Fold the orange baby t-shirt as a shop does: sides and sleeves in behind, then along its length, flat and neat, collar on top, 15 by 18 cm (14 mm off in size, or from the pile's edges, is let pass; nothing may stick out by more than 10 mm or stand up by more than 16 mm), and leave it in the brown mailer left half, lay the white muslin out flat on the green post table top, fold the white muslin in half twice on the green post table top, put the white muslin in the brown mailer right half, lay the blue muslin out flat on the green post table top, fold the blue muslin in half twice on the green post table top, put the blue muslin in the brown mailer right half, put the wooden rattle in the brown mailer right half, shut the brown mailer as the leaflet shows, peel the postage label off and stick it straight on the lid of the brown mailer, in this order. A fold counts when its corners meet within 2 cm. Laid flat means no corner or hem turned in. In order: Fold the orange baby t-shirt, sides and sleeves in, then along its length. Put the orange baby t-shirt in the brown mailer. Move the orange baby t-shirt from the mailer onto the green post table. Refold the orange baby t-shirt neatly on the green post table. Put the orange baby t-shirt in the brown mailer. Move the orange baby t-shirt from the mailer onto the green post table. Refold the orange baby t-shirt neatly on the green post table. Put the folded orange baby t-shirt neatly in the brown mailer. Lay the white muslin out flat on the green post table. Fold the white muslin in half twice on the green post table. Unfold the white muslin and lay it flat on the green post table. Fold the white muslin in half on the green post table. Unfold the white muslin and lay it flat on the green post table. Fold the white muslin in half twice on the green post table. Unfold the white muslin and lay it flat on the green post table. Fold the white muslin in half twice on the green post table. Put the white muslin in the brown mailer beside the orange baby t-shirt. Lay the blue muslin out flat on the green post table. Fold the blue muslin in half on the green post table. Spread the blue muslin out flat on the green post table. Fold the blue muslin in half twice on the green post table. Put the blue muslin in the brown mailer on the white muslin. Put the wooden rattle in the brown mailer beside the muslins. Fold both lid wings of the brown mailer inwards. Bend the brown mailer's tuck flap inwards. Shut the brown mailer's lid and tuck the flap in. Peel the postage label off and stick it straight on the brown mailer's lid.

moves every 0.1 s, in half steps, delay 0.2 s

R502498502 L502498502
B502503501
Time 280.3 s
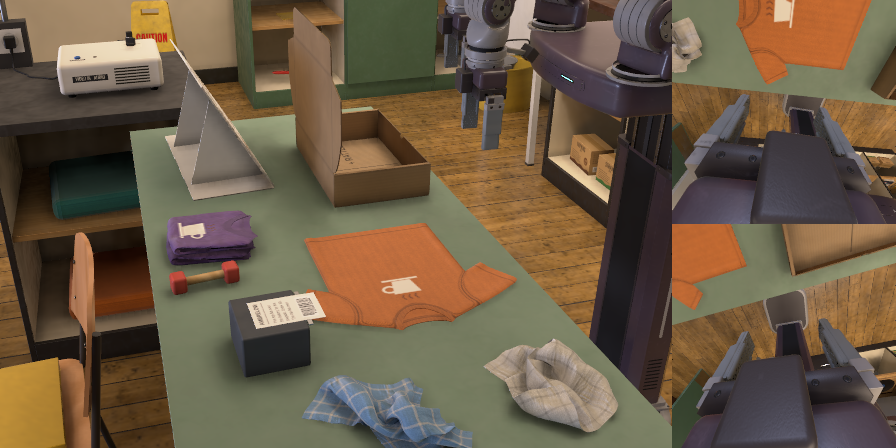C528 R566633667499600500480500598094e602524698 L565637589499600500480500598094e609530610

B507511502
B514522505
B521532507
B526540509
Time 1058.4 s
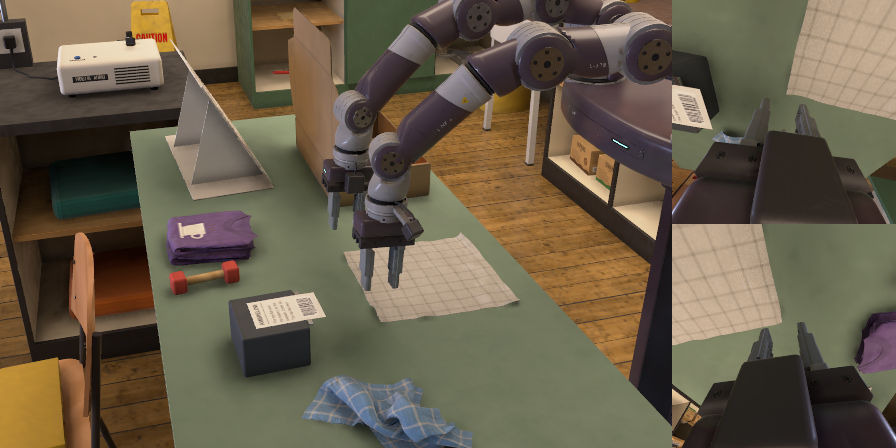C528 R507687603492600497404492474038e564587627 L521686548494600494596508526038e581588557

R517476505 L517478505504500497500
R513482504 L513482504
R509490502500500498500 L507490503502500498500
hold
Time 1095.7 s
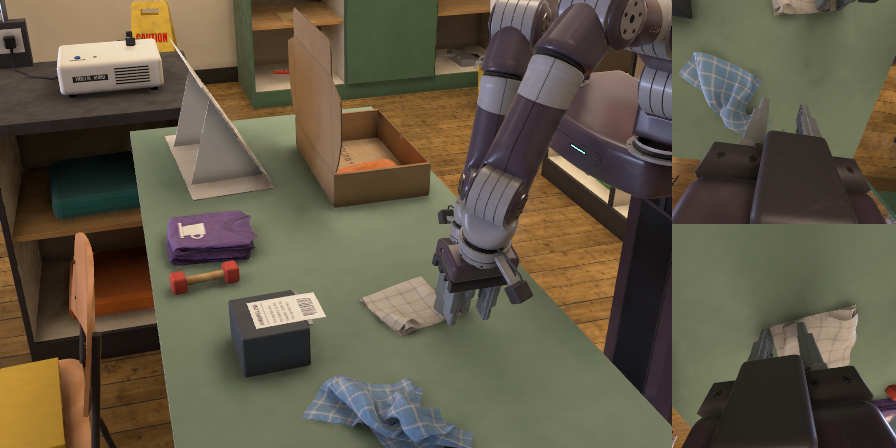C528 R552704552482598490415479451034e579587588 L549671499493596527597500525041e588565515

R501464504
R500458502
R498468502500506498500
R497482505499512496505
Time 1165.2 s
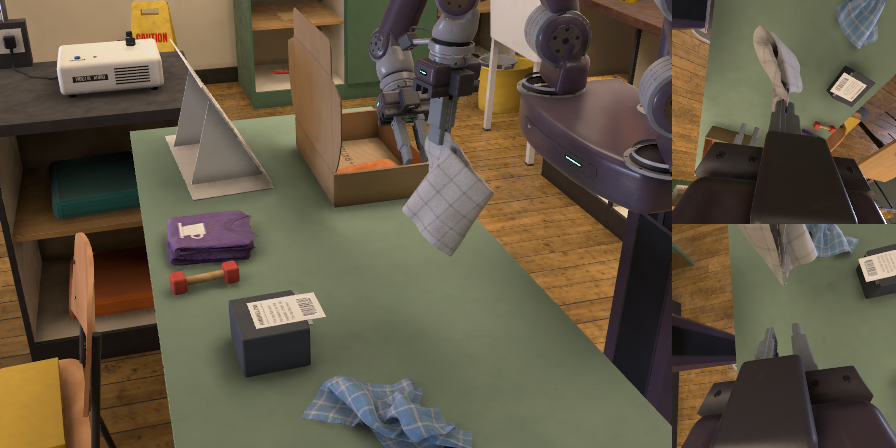C528 R538650591518571432404500474024e561548633 L543626556491600498416492446002e605531548

hold
hold
hold
hold
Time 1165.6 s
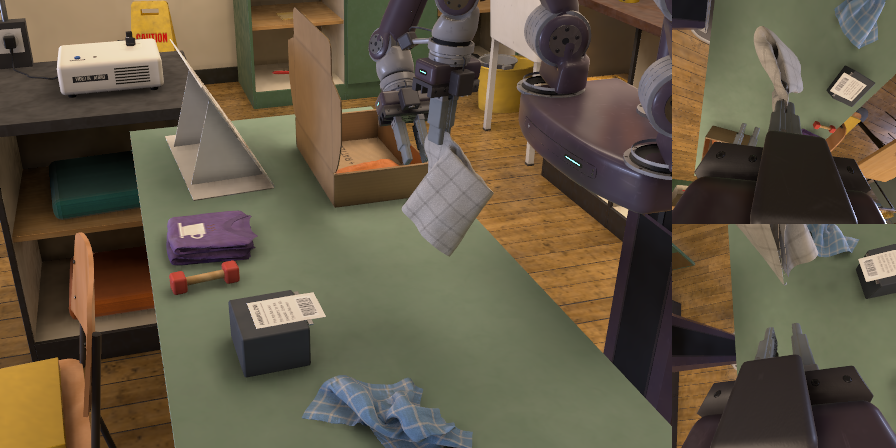C528 R538650591518571432404500474024e561548633 L543626556491600498416492446002e605531548

hold
hold
hold
hold
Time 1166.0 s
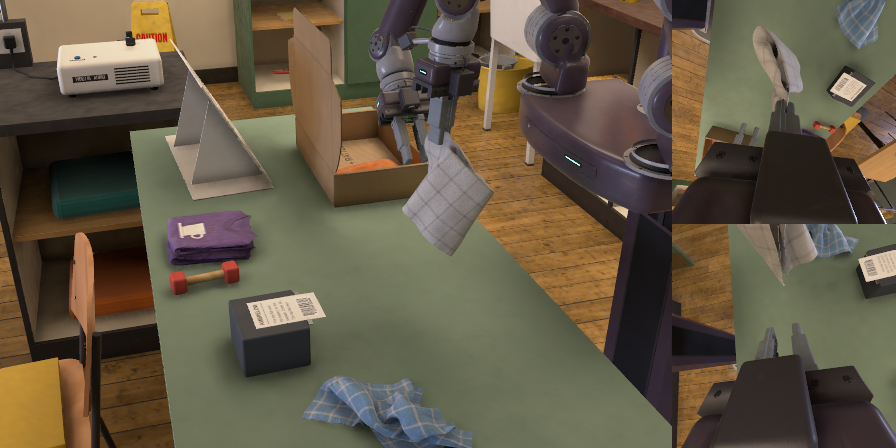C528 R538650591518571432404500474024e561548633 L543626556491600498416492446002e605531548

R503500495498500498500 L504498499500504500500
R506504489 L504498499500510500500
R509508484498500500500 L502500500498514500500
R508510480498500500500 L502500500498516500500
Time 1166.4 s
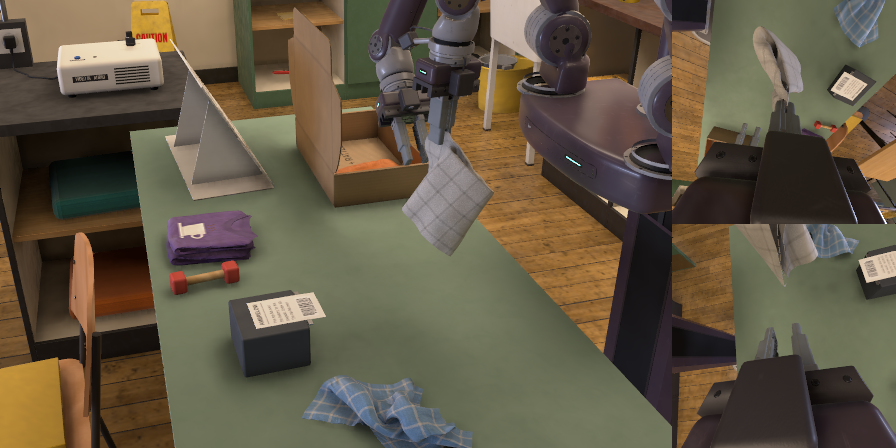C528 R539650590519570431404500474024e560549632 L543625557491600498414492450002e605531548

R510510476498500500500 L504498499500518500500
R509512474496500499500 L504498499500520498500
R511512473 L502498500498522498500
R510512476496502501500 L502498500498522500500
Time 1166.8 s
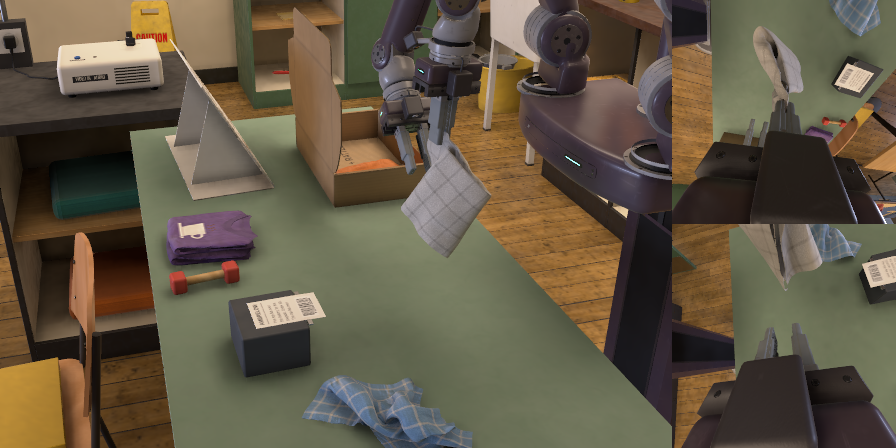C528 R540653585520569430404500473024e558551629 L543626556492600498408492462002e605531548

R512512475496502501500 L504498499498522500500
R512512475496500499500 L504500499498522500500
R509512474 L502500500498522500500
R509512474498500498500 L502498500498522500500
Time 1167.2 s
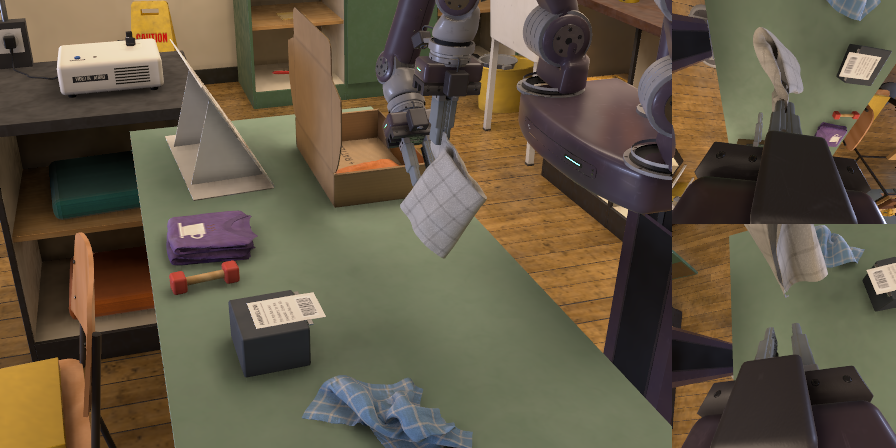C528 R542656579520567428404500474024e557554626 L543626556491600498403491479002e605531548

R510510476496500501500 L502498500498520500500
R508508480496502501500 L504498499500518498500
R509506484 L504498501500514498500
R506506489498500500500 L502498500498510500500
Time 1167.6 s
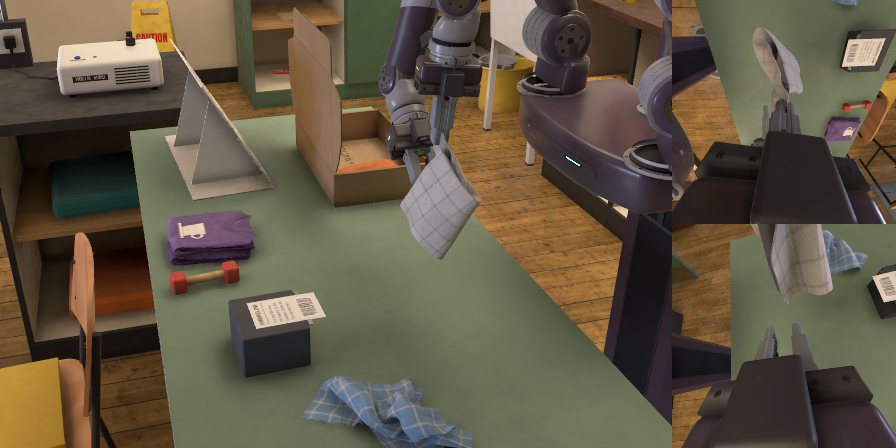C528 R544659574520565427403500474024e556557623 L543626556492600498401491494002e605531548

R503502493
L502500502500502500500
hold
hold
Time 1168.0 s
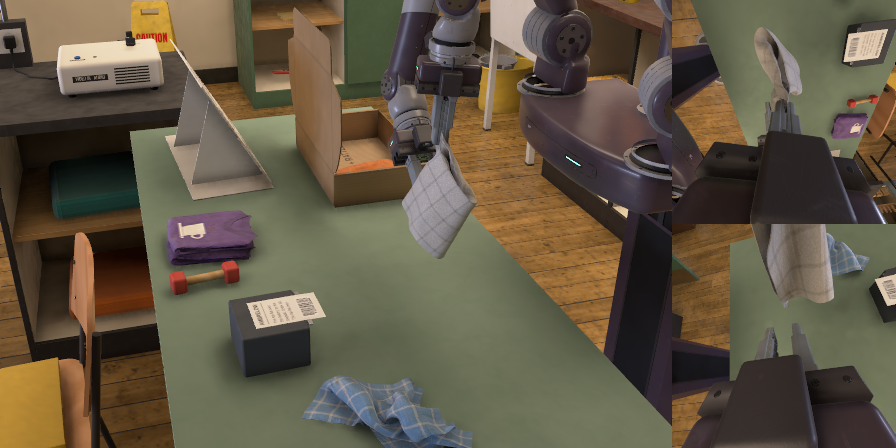C528 R544660572520564426403500474024e556558622 L543626556492600498400492499002e605531548

hold
hold
hold
L502498500
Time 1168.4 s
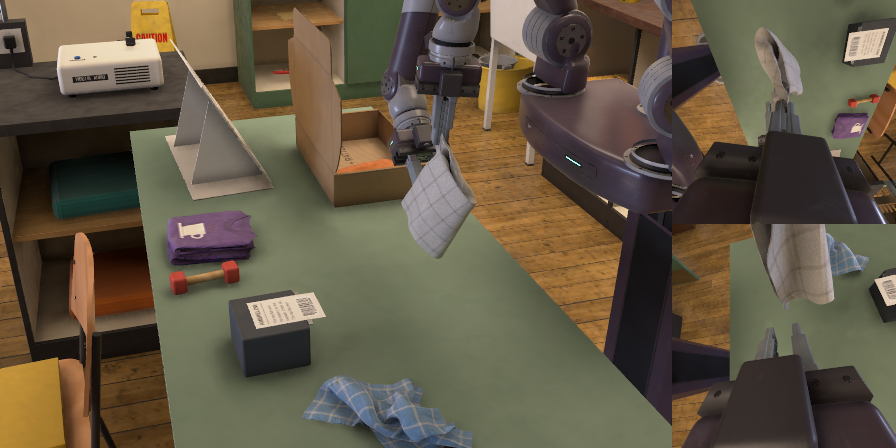C528 R544660572520564426403500474024e556558622 L543626556492600498400492499002e605531548

hold
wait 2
R505502495e491502494 Le500502500
R506506489
R505510481498500498500
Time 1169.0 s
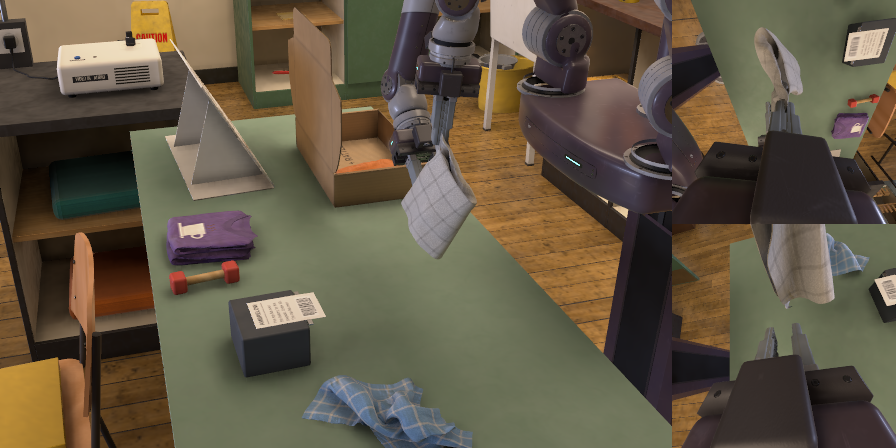C528 R545660572520564426403500474024e555558621 L543626556492600498400492499002e605531548

R506512477498500498497
R509514474498500500500
R509514472
R509514470498500500500
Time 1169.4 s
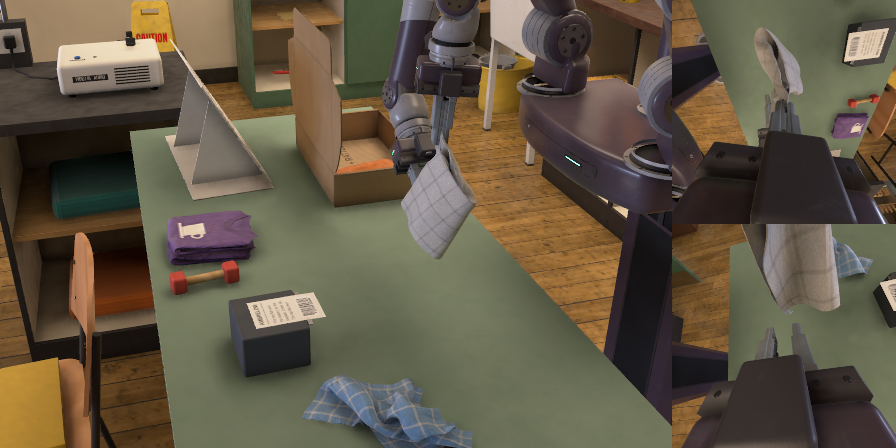C528 R546663567521563425404500474021e554561617 L543626556492600498400492499002e605531548

R509516472498500498500
R509516472
R509516472498502500500
R507514474
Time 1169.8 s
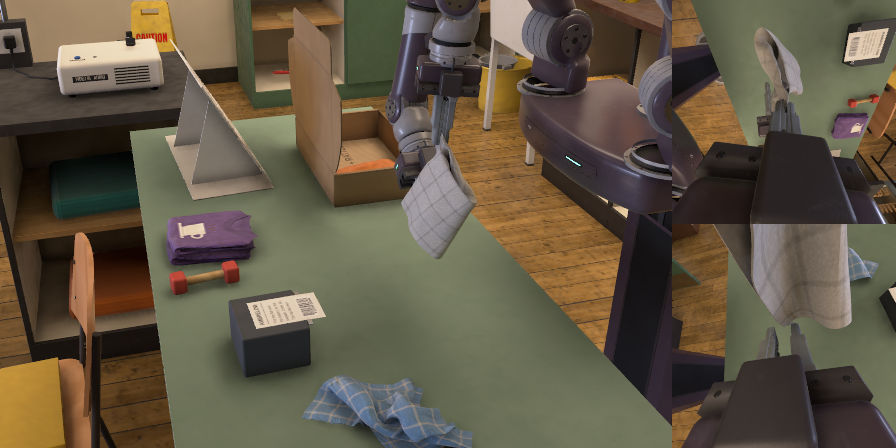C528 R547667560521562425404501473021e554565612 L543626556492600498400492499002e605531548

R508512476
R507508482
R506506487
hold
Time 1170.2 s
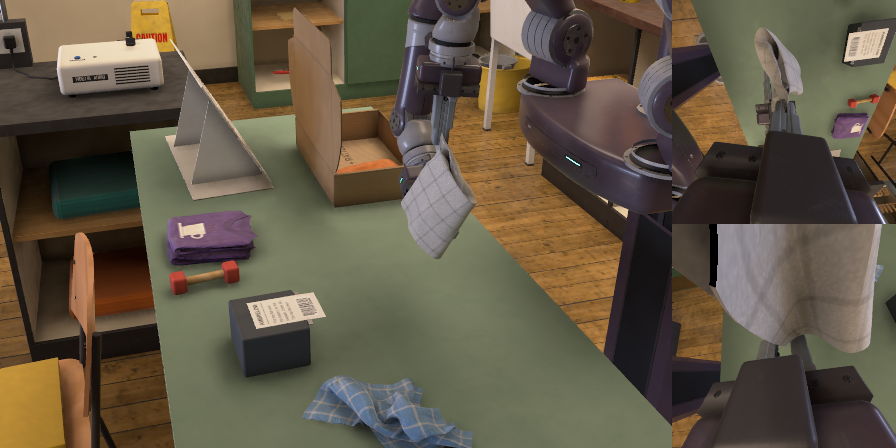C528 R548670554521562424403500474021e554568608 L543626556492600498400492499002e605531548

hold
hold
R502498500
R502498500500500500492
hold
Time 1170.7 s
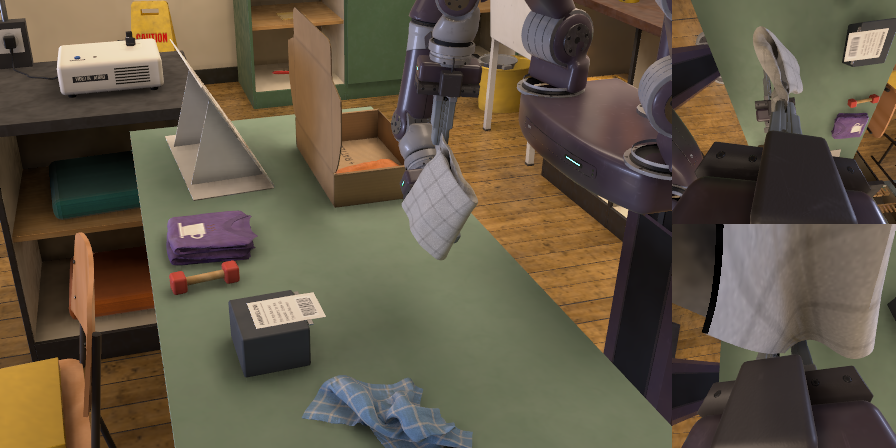C528 R549670554521562424403500474021e554569607 L543626556492600498400492499002e605531548

R500498500500500500492
hold
R500498500500500500495
R498498500
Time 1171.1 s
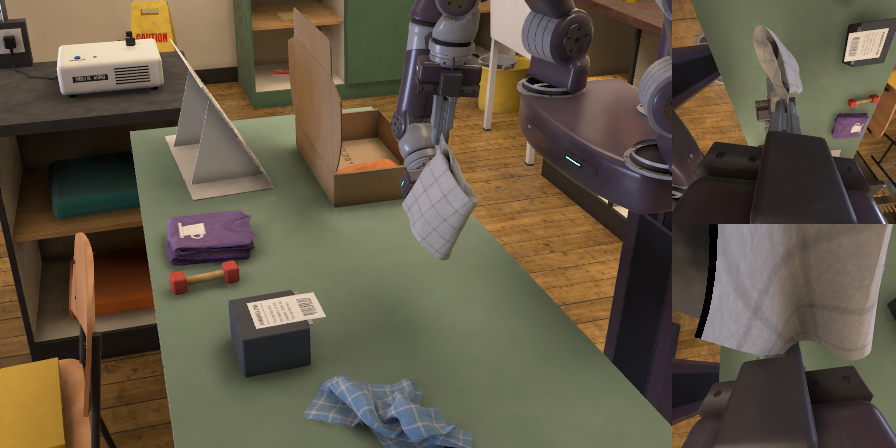C528 R548670553521562424403500474005e554569607 L543626556492600498400492499002e605531548

hold
hold
R502498500
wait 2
R500492508502500502500 L503502495500508500500
R497486519507500503500 L506506489500514500500
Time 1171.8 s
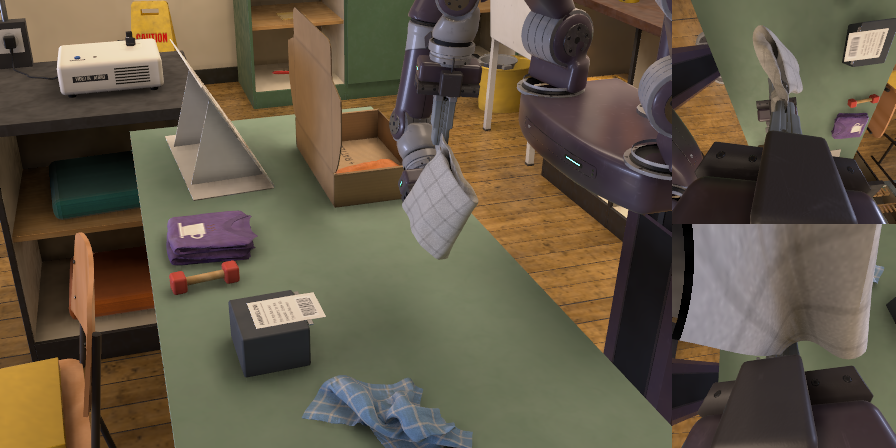C528 R548670553521562424403500474002e554569607 L543626556492600498400492499002e605531548

R493478530509498502500 L507508482498518500500
R493474538511498502500 L508510478498524498500
R490470543513500504500 L509514474498528498500
R488468545515500503500 L509516472498530498500
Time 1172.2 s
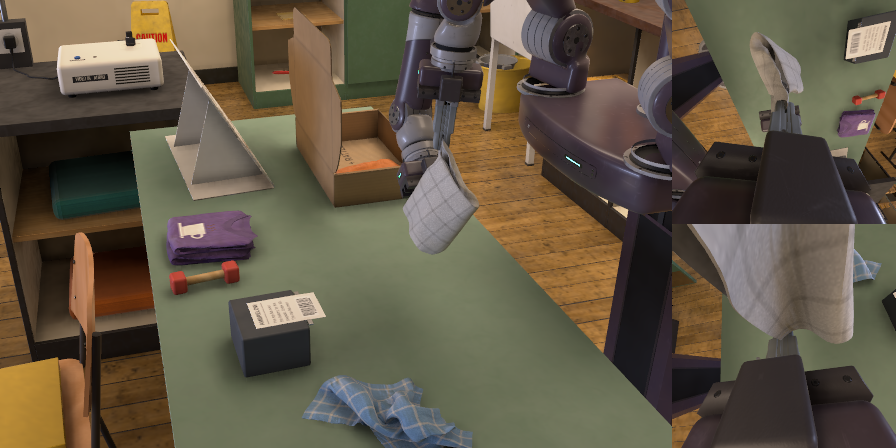C528 R547667558520566427404500474002e556563611 L544628553492600498401492511002e605531547

R492466542515500503500 L511518471498532498500
R491466538517500505500 L509518472498532498500
R492464534517498505500 L509520472498532498500
R494464532517498503500 L511526471498532498500
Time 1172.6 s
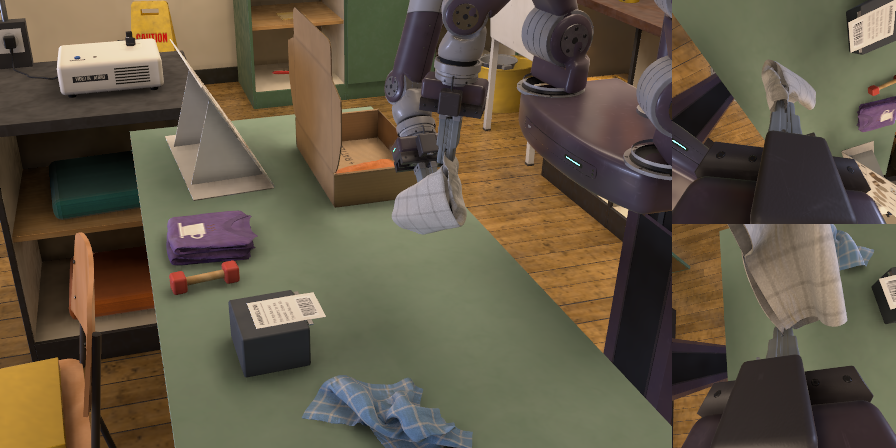C528 R544660568517574434403500474002e560553617 L546632547493600499406494534002e604532545

R493466530517500503500 L511528470498532498500
R493466528517500505500 L509528472498532498500
R495466525517498505500 L509526474498530498500
R496468523517498503500 L509524474496530499510
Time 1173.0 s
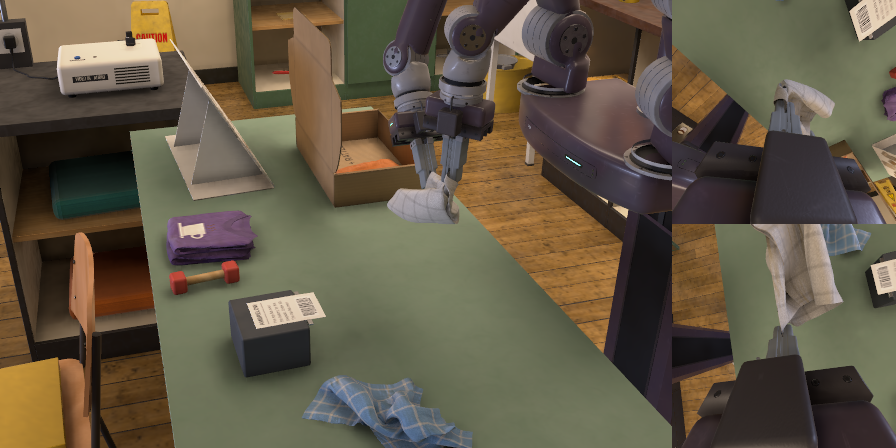C528 R542652575515582444403500474002e566544620 L547638541494600500418495557002e600534542

R496470521517500503500 L510520476496532499506
R497472517517500505500 L507516482496532499508
R500474510515500505500 L506512489496532499500
R501474508513500504500 L505510493498532498513
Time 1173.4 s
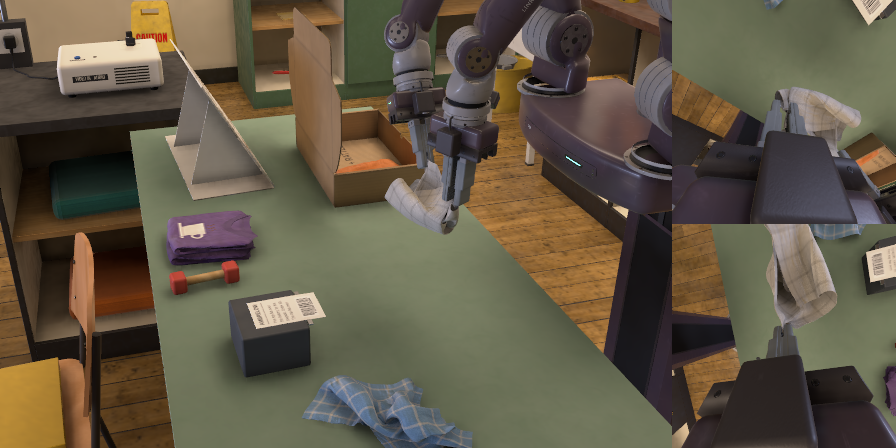C528 R541645579512588455403500474002e572538621 L549643536495600500433497575009e598536540

R501476506514500501500 L505510493498532498500
R499480506515500503500 L503508493498532498500
R499482504511500506500 L502508491500532498500
R501482504509500504500 L506508491500532498500
